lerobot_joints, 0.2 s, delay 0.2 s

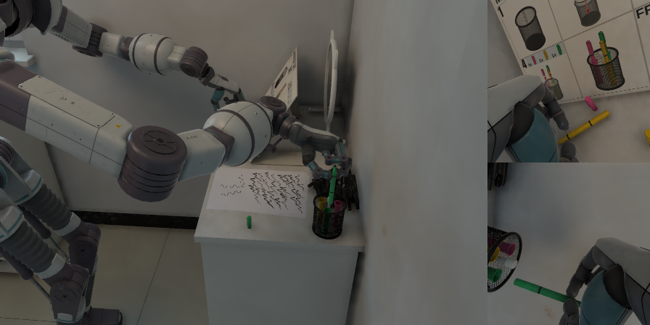R joints 84 23 -87 79 -7 -97 25, 869 -207 208, 15 -94 -30, 99 15 4, 0, tips 24 45 133, 28 69 135, 9 56 80. L joints 21 57 -20 111 24 -65 56, 613 448 50, 1 0 -100, -94 -35 -1, 10, tips 24 -37 133, 26 -80 135, 9 -54 92. Torso joints 512. Base. Camera 612 -1067 864, 3 82 -57, 100 -5 -2
{"right_j1.pos": 83.7, "right_j2.pos": 23.1, "right_j3.pos": -86.9, "right_j4.pos": 79.0, "right_j5.pos": -7.3, "right_j6.pos": -97.4, "right_j7.pos": 25.2, "right_grip.pos": 0, "right_thumb_x.pos": 24.2, "right_thumb_y.pos": 45.0, "right_thumb_z.pos": 132.9, "right_index_x.pos": 27.6, "right_index_y.pos": 69.3, "right_index_z.pos": 135.2, "right_middle_x.pos": 8.9, "right_middle_y.pos": 55.5, "right_middle_z.pos": 79.9, "left_j1.pos": 21.2, "left_j2.pos": 57.4, "left_j3.pos": -19.6, "left_j4.pos": 110.8, "left_j5.pos": 24.0, "left_j6.pos": -64.6, "left_j7.pos": 55.6, "left_grip.pos": 8, "left_thumb_x.pos": 24.3, "left_thumb_y.pos": -36.7, "left_thumb_z.pos": 132.9, "left_index_x.pos": 26.2, "left_index_y.pos": -79.6, "left_index_z.pos": 135.2, "left_middle_x.pos": 8.9, "left_middle_y.pos": -54.1, "left_middle_z.pos": 92.3, "t1.pos": 512.3, "forward.pos": 0.0, "left.pos": 0.0, "turn_left.pos": 0.0}

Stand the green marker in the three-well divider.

{"right_j1.pos": 81.3, "right_j2.pos": 21.9, "right_j3.pos": -87.2, "right_j4.pos": 76.5, "right_j5.pos": -9.0, "right_j6.pos": -96.2, "right_j7.pos": 27.1, "right_grip.pos": 0, "right_thumb_x.pos": 24.8, "right_thumb_y.pos": 48.4, "right_thumb_z.pos": 131.3, "right_index_x.pos": 28.2, "right_index_y.pos": 66.3, "right_index_z.pos": 133.7, "right_middle_x.pos": 8.9, "right_middle_y.pos": 55.5, "right_middle_z.pos": 79.8, "left_j1.pos": 21.2, "left_j2.pos": 57.4, "left_j3.pos": -19.6, "left_j4.pos": 110.8, "left_j5.pos": 24.0, "left_j6.pos": -64.7, "left_j7.pos": 55.7, "left_grip.pos": 8, "left_thumb_x.pos": 24.4, "left_thumb_y.pos": -36.1, "left_thumb_z.pos": 132.8, "left_index_x.pos": 26.2, "left_index_y.pos": -78.9, "left_index_z.pos": 134.8, "left_middle_x.pos": 8.9, "left_middle_y.pos": -54.5, "left_middle_z.pos": 91.9, "t1.pos": 512.2, "forward.pos": -0.1, "left.pos": 0.0, "turn_left.pos": 0.0}
